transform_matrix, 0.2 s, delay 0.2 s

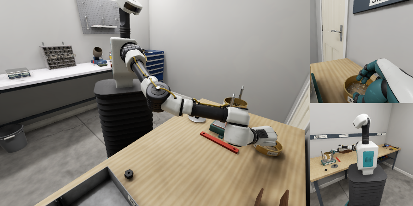R 504 -645 72, 57 38 -73, 81 -42 42, 27, tips 15 25 124, 24 68 126, 6 68 125, -10 40 66, -21 39 59. Base. Camera -82 -977 484, 25 86 -45, 96 -28 0
matrix: 0.148 0.808 0.571 0.504 0.826 -0.419 0.378 -0.645 0.545 0.415 -0.729 0.072; gripper: 0.027; thumb: 0.015 0.025 0.124; index: 0.024 0.068 0.126; middle: 0.006 0.068 0.125; ring: -0.010 0.040 0.066; little: -0.021 0.039 0.059
base: 0.000 0.000 0.000

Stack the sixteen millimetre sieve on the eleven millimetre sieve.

matrix: 0.147 0.810 0.568 0.503 0.826 -0.417 0.380 -0.644 0.545 0.414 -0.730 0.070; gripper: 0.028
